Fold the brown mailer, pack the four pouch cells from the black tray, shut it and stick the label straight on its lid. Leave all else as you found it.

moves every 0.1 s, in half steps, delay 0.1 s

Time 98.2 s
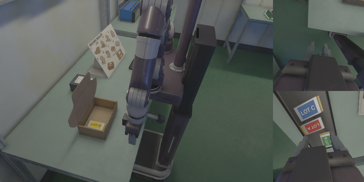C543 R533702612499600499412500547075e539588578 L507656349500600499528501596030e516541386

R505518576503488499500
hold
R501498503
hold
hold
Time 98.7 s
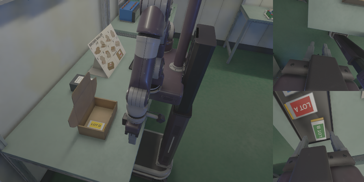C543 R535706632500600499407500536075e540602582 L507656349500600499528501596030e516541386

hold
R498534503500498500497
R495566504500496500500
R496568500500496500497
R498548499
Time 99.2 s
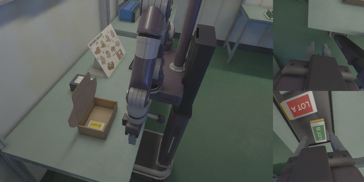C543 R535713633500600499406500535072e540609582 L507656349500600499528501596030e516541387

R501534498
R501524498
R500512500
hold
R498498499500500500497
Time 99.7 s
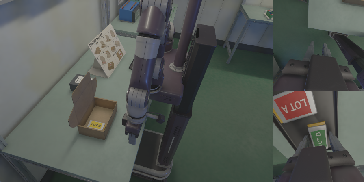C543 R535722633500600500406500534069e540619582 L507656349500600499528501596030e516541387

R499498497500500500497
hold
hold
R500496500
hold
hold
